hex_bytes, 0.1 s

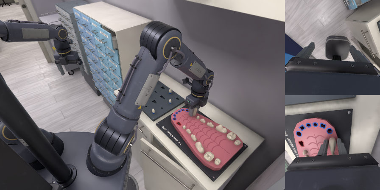R 232 627 563, 0 100 0, 81 0 59, 28. L -406 499 761, 0 100 0, 99 0 -11, 110. Base. Camera 1454, -3 66 75, 100 4 0

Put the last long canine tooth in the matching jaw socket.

7FB7FE799800800800BE3800800800800800800000800800800
